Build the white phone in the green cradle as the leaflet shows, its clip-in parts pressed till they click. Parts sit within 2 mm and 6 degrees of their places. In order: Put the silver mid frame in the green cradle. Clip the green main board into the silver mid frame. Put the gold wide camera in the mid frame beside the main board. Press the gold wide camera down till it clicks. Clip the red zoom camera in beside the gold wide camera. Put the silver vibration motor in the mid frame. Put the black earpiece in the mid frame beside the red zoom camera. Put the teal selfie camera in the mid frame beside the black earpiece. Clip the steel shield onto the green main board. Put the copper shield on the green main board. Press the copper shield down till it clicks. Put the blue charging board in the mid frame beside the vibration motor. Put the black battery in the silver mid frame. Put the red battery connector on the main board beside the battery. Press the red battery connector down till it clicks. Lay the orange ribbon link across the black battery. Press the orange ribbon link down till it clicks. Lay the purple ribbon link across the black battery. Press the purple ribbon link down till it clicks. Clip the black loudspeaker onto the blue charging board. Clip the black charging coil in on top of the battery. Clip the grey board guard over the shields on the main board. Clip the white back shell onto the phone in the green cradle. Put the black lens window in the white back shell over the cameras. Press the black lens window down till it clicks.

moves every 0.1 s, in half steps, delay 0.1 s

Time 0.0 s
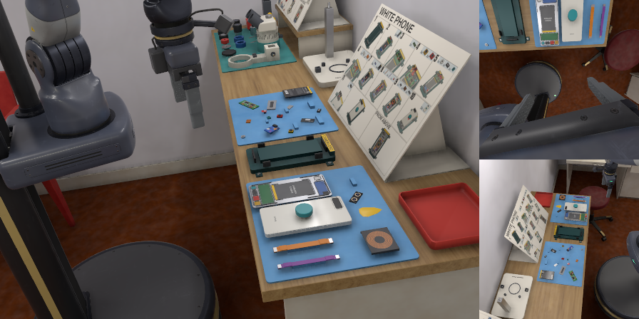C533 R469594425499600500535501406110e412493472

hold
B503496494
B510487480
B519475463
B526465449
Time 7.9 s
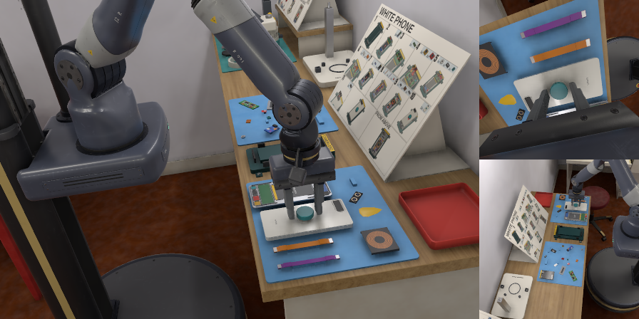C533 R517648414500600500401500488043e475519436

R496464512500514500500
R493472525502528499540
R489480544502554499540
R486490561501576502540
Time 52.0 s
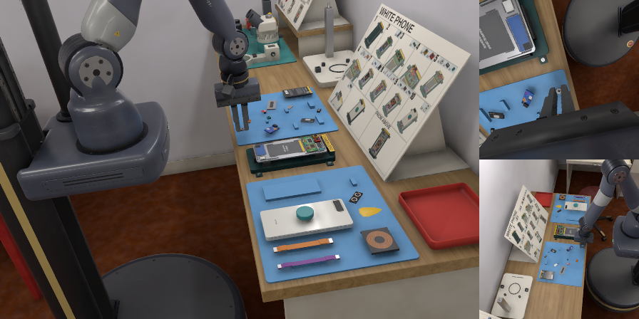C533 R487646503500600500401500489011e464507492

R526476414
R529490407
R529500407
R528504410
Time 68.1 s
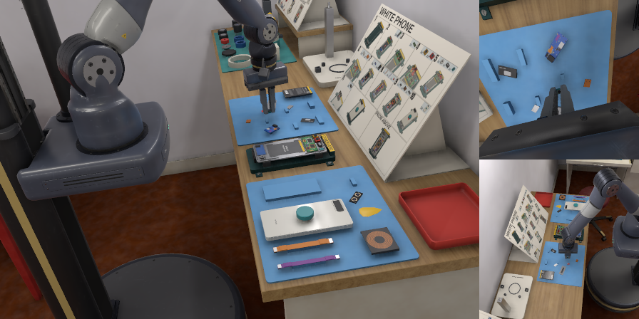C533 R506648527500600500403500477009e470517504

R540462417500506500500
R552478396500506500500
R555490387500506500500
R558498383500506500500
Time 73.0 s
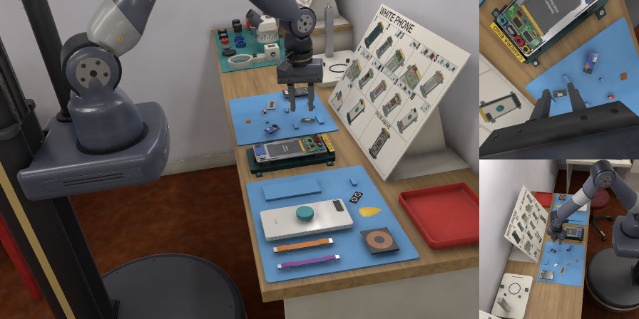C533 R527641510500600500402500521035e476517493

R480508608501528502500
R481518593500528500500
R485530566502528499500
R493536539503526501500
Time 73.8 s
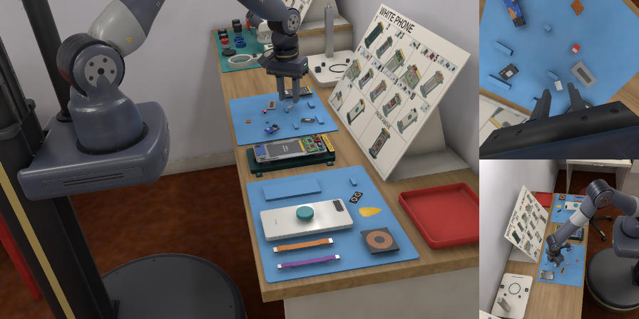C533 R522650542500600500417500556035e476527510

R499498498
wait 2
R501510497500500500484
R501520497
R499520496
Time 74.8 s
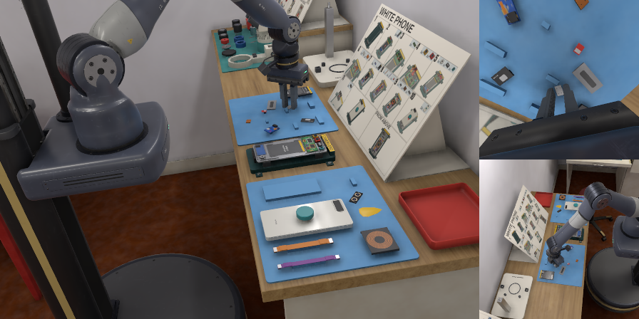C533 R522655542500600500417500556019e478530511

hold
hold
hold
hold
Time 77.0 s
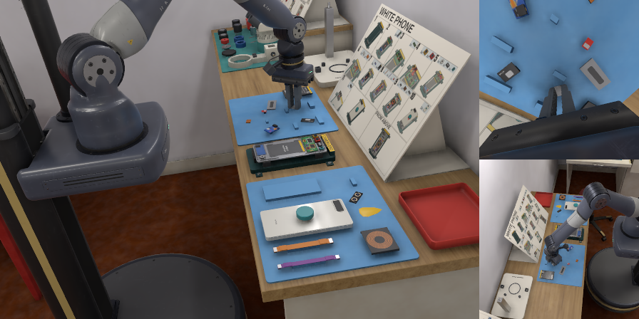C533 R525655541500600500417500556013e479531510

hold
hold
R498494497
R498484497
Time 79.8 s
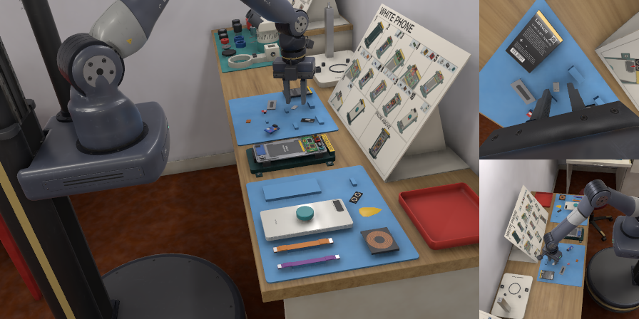C533 R526650540500600500597500476034e478529509

R498498497499408498500
R498498497499410498500
R499498498499410498500
R499498498500410500500
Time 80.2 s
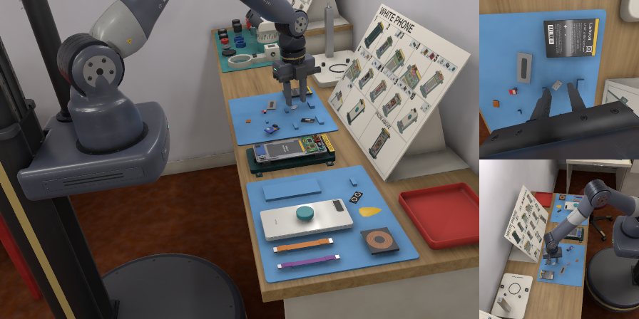C533 R526650540500600500590500544034e478528509

R499500498500424500500
R501500497500446500500
R499498498500470500500
hold
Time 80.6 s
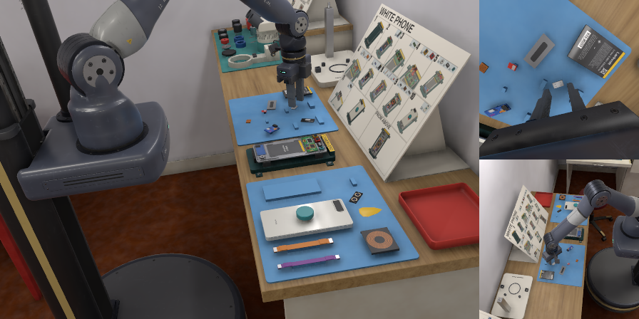C533 R526651540499600500558501581034e479529509

hold
hold
R497502499502496499494
R494506499502490499500
R496512498
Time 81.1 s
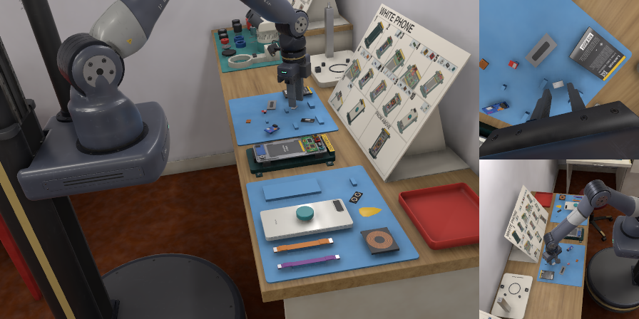C533 R526651540500600500555500583029e479529509

R498516497
R499514498
R499508498
hold
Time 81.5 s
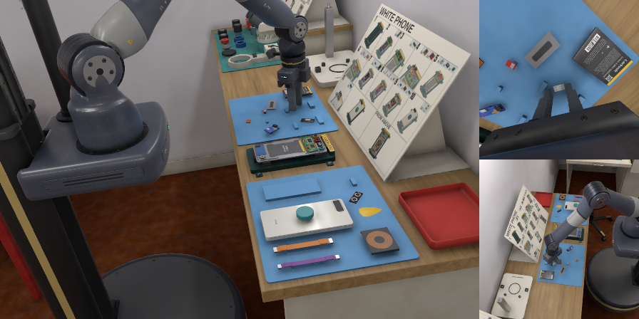C533 R526654540500600500553500585028e480531509

R499498498
R499498498500500500488
hold
hold
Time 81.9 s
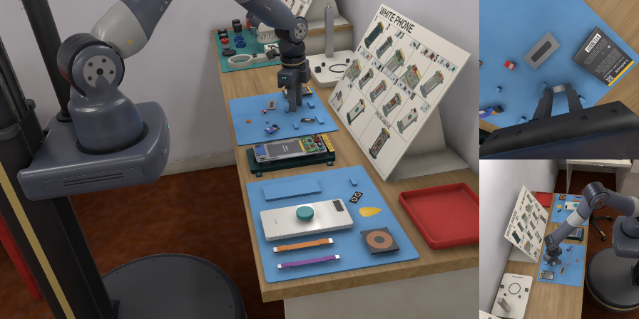C533 R526654540500600500553500585026e480531510

hold
hold
R499498498500500500493
R499498498500500500504
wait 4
R499488498
R498476497500502500500
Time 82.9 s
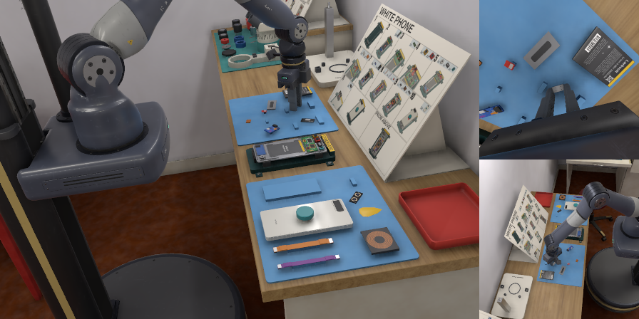C533 R526654540500600500553500585021e480531510

R498464494500512500500
R498458489500526500500
R500456471500550500500
R501456448500574500500
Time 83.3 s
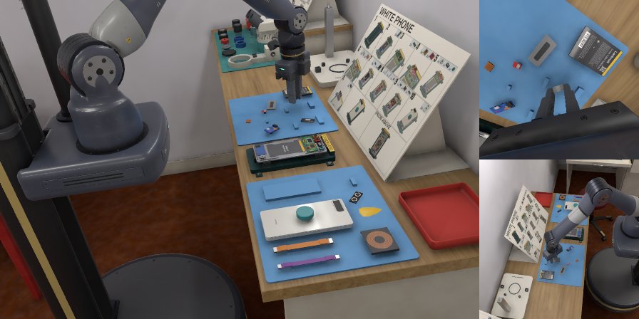C533 R526648539500600500560500580021e477527508

R499468425500582500500
R501482410500584500500
R502492404501584502500
R500496398501586502500
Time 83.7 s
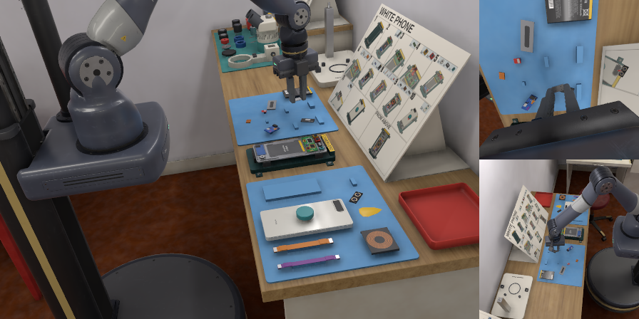C533 R526641522500600500597500524021e476519499

R501498400500584500500
R501500400500584500500
R503500406500584500500
R501502410498586501500
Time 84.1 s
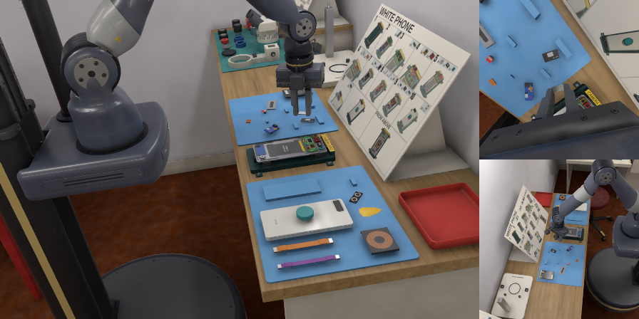C533 R527641503500600501595500469021e477515487

R500506422498584501500
R500510437500584500500
R500514451500586500500
R500518468500582500500
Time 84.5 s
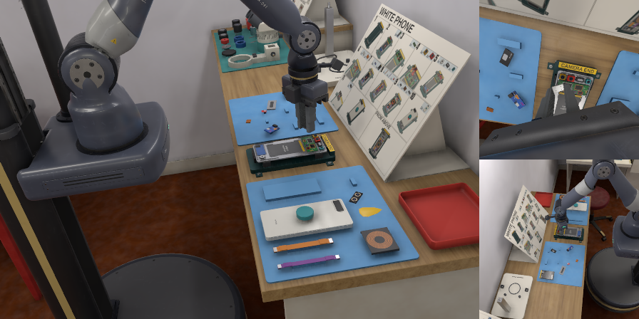C533 R527643485500600500550500413021e478514478

R499516484500562500500
R498512494500538500500
R499506498500516500500
hold
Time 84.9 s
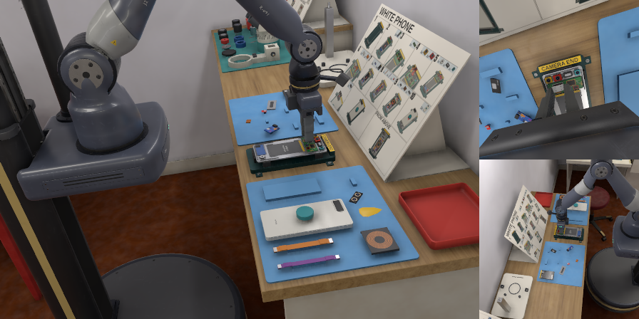C533 R527646482500600500512500401021e480516476

R498500501
hold
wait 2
R499500498500502500500
R499504498500504500500
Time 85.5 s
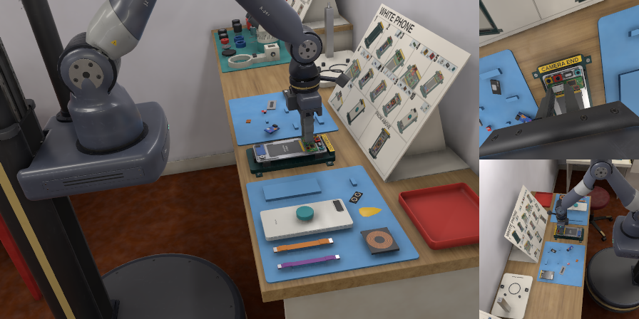C533 R527646482500600500512500401021e481517476

R499506498
R499506498
R497508499
R497508499
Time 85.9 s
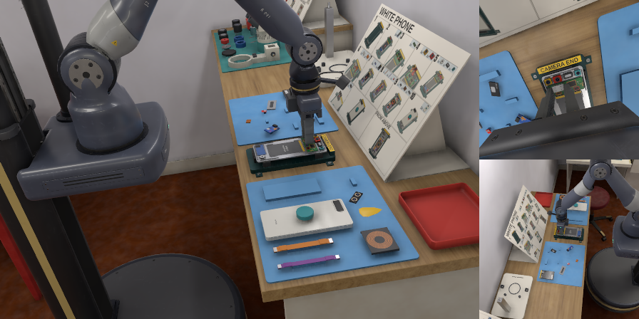C533 R527648482500600500510500400021e481517476

R497510499
R497512499500500500500
hold
hold
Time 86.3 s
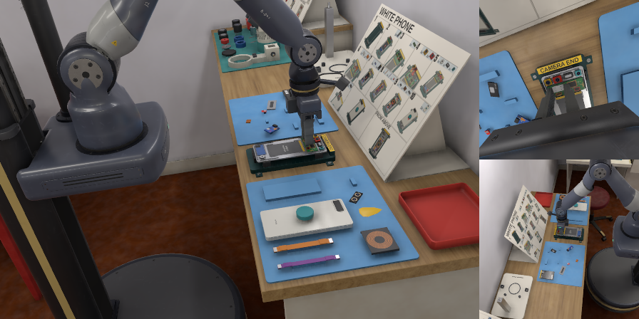C533 R527648482500600500510500401021e482518476

R499506498
R499502498
R499500498
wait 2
R499500498502500499510
R499500498502500499505
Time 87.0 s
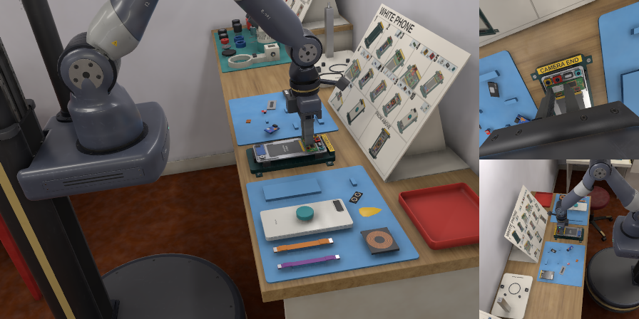C533 R527648482500600500510500401021e482518476

hold
hold
R499494498
R499484498
R493474507499496498500
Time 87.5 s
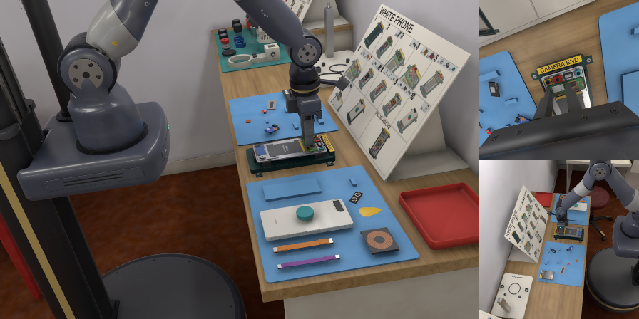C533 R527648482500600501510501400026e481517476

R482468520500488500500
R467472540500472500509
R450482561500454500500
R434490580500442500500
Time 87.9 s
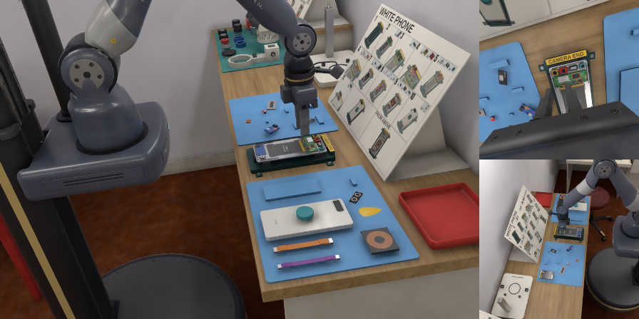C533 R523642486500600500520500402029e476513478

R424494591500438500500
R422498595500438500500
R422500595500440500500
R426504590500440500500
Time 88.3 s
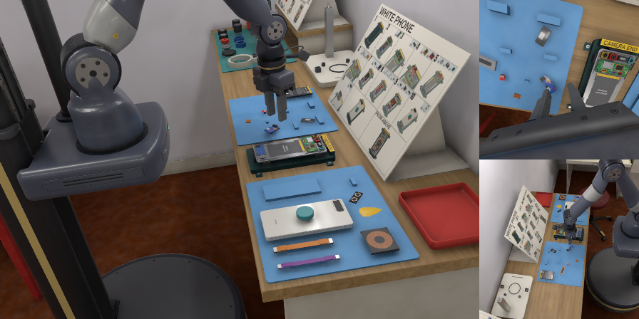C533 R508641505500600500561500421035e468509489

R430508585501438502500
R441520570501438502500
R459534550500440500500
R476538529500448500500
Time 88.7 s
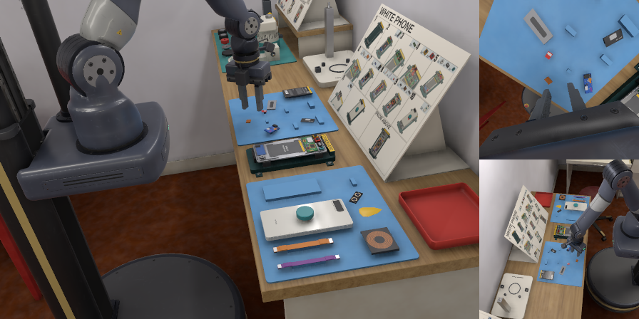C533 R494643523500600500590500456035e462509501

R491528511501464502500
R498518501501480502500
R501508497
R499504498
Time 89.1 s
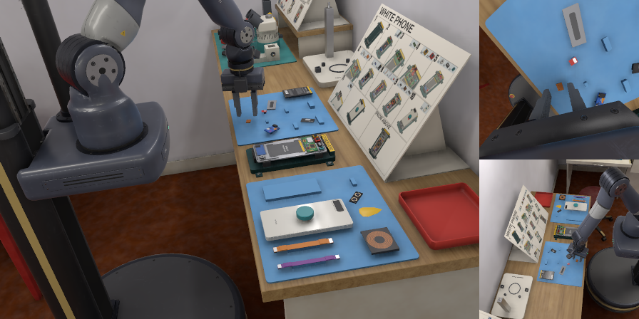C533 R491650527500600500599500484035e464513506

hold
hold
hold
R499510496502500499484
R498520494
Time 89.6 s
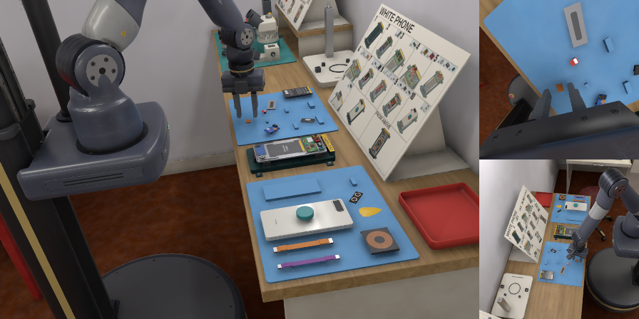C533 R491650527500600500599500484035e464514506

R499520496
R499512498
hold
hold
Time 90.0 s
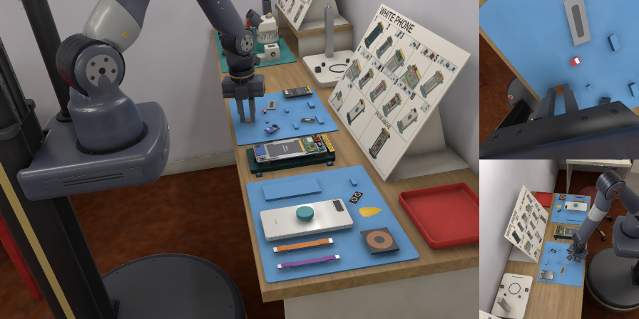C533 R490654527500600500599500484019e467516508

R499498498500500500491
hold
hold
hold
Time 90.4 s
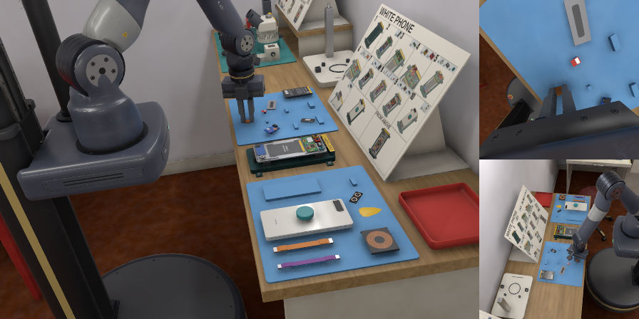C533 R490654527500600500599500484013e467516508

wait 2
R499488498
R501476497
R504460492500498500500
R511448480500496500500
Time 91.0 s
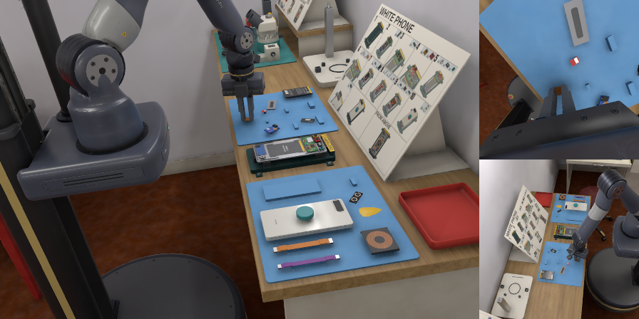C533 R490653527500600500599500484012e465514507

R531450454500492500500
R554460426500488500500
R569478406500488500500
R577492396499488498500
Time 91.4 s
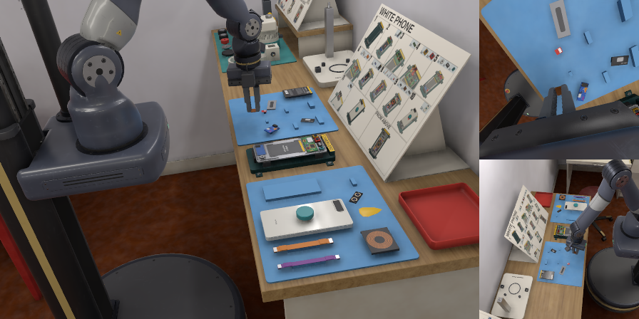C533 R496643520500600500599500489012e463508497

R577498393499488498500
R577500393499488498500
R575500397499488498500
R571504402497486499500
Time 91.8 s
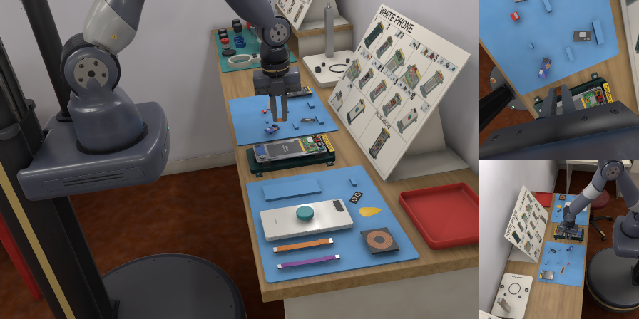C533 R514641495500600501600500499012e471509483

R560510418497486499500
R546516437500488500500
R527520462500492500500
R514520481499494498500
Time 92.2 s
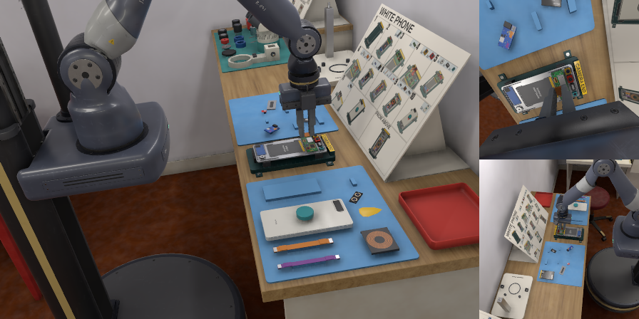C533 R526642479500600501600500508012e479514473

R503516493
hold
R498502501
hold
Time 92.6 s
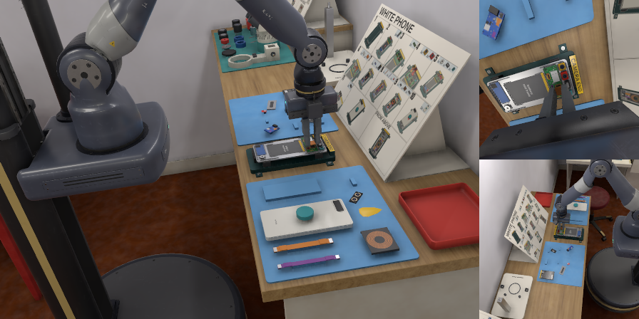C533 R529646475500600501599500511012e481517472

hold
hold
R499502498
R499504498
R500504500
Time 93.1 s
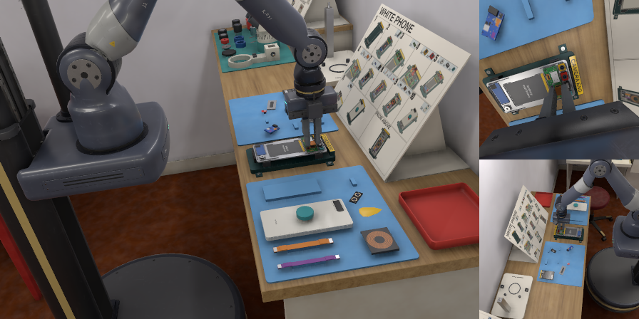C533 R529647475500600500599500511012e482517472

R500504500
R499504498
R499502498
hold
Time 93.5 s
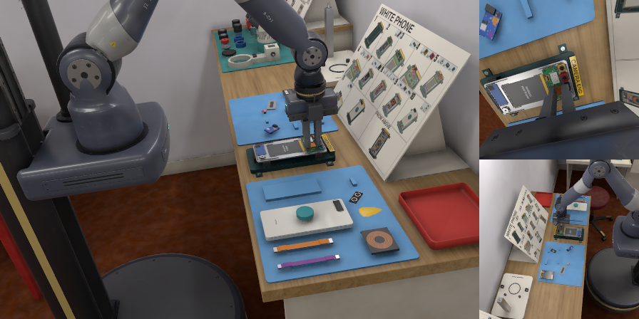C533 R529648475500600500599500511012e482518472

hold
R497500499500500500504
hold
R499498498
R499490498
R499488498
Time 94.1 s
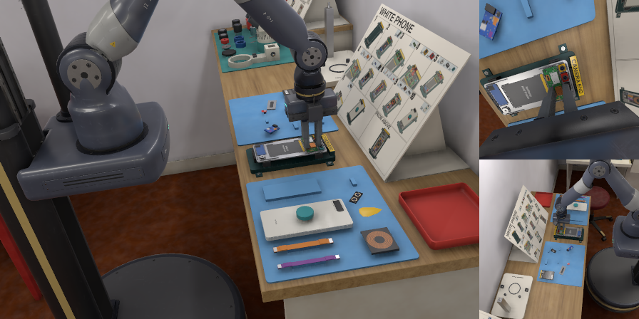C533 R529648475500600500599500511016e482518472

hold
hold
R499498498500500500484
hold
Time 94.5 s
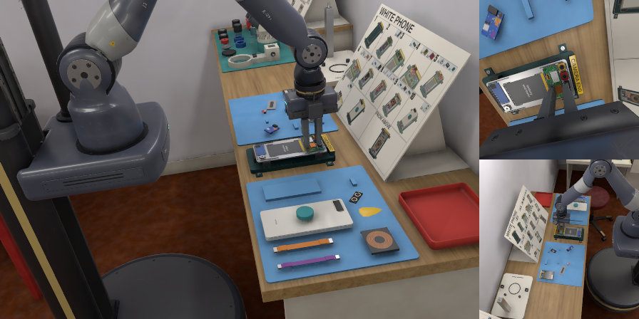C533 R529646475500600500599500511016e482517472

hold
hold
hold
R497504499
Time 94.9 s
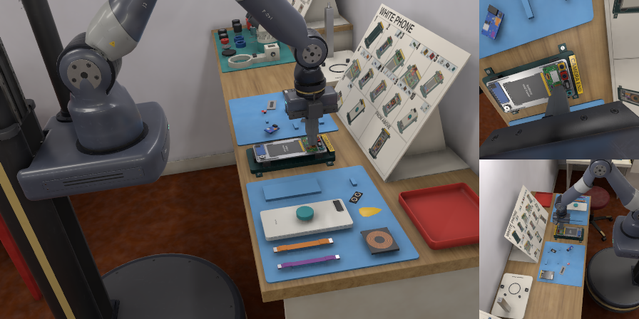C533 R529646475500600500599500511000e482517472

R497508499
R500510500
R500508500
R500512500
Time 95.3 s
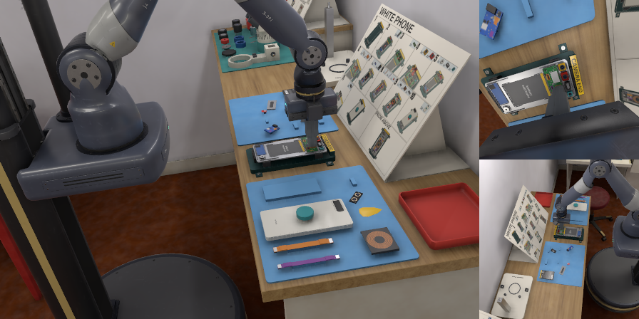C533 R529647475500600500599500511000e482518472

R500514500
hold
hold
R500506500
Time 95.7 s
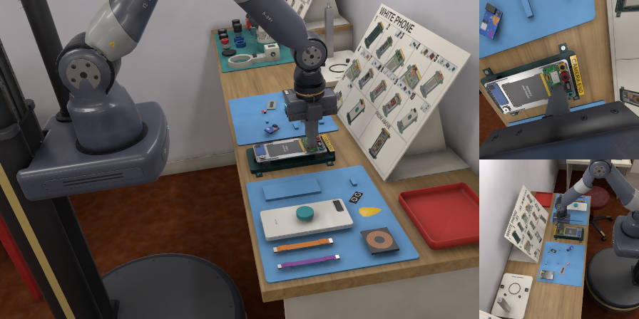C533 R529648475500600500599500511000e482518472

R500502500
R500500500
hold
hold
R500490500
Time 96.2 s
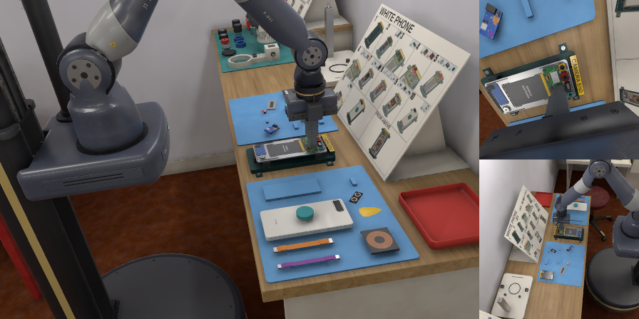C533 R529648475500600500599500511000e482518472

R498480501
R489472512498506501500
R476470529495514503532
R463478552493526507500
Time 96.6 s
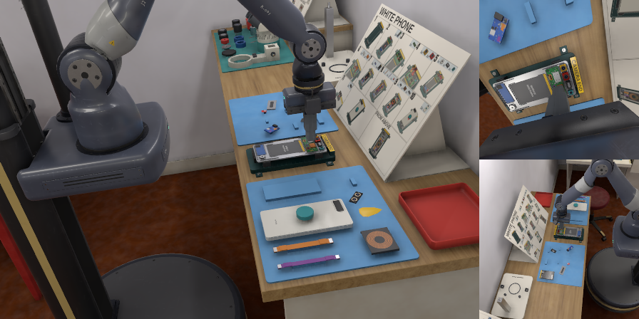C533 R527643477499600499600501508000e480516473

R451488570492538510500
R447494578492544513500
R442498579493544515500
R444506577493542515500
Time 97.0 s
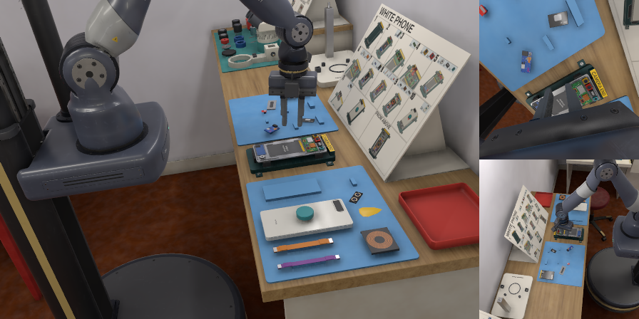C533 R517641492490599494598508480031e476513482

R446514574496544515500
R461522556497544517500
R473530538499542516500
R485530520501532512500
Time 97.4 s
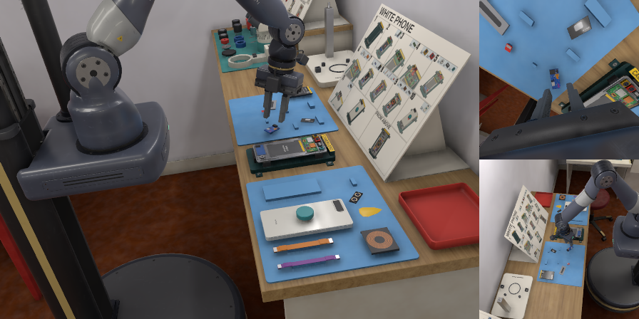C533 R508644507477597495584517449032e476516491

R495520506500520507500
R499510498
R499506498
hold
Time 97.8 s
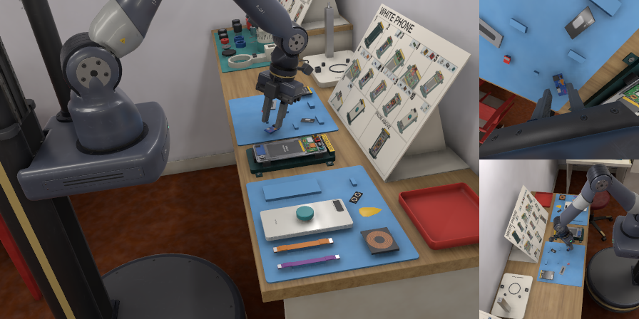C533 R506649508472596498576520438032e480520493

hold
hold
R499500498502500499494
R499502498501502497500
R499510498
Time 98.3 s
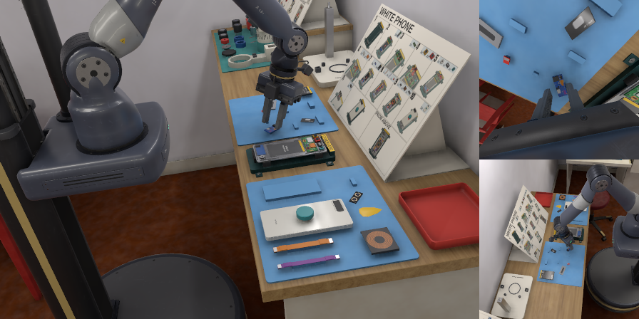C533 R506649508473596498576520439027e480521493

R499516498
R499516498
R499510498
hold
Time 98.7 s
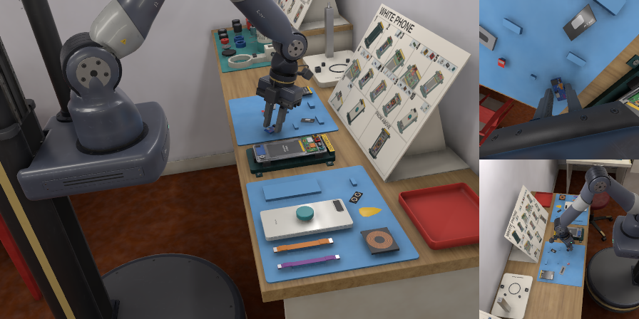C533 R506652508474596498576520438026e481522493

hold
R499498498500500500491
hold
hold
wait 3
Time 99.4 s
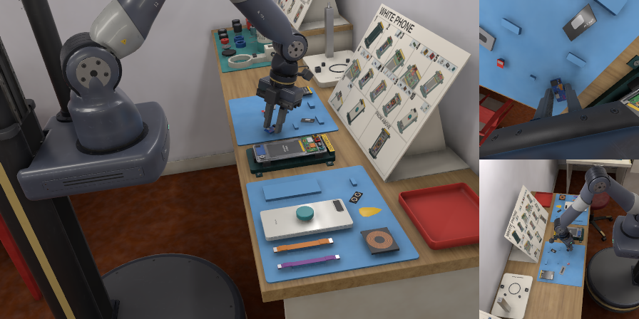C533 R506653508473596498576520438021e482523494

hold
hold
R499488498500500500497
R498474497500498500497
R496462491501492497497
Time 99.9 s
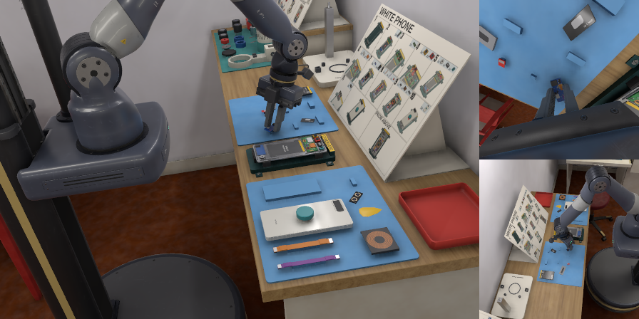C533 R506651508473596498576520438019e481522493

R492454478501482494500
R484456448502466489500
R476468419503452483500
R473484404506446481500
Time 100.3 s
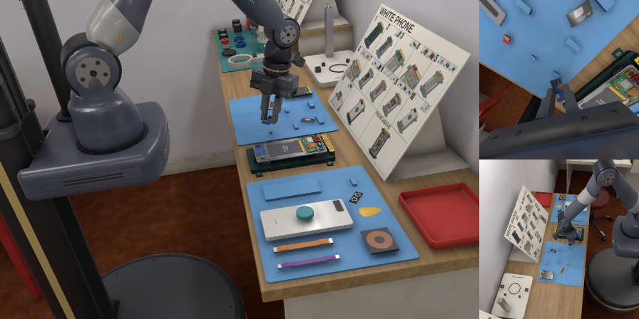C533 R504642501480598495587515454019e475514489

R472496403509444482500
R474508413509444482500
R480514432509446484500
R489518459508460490500
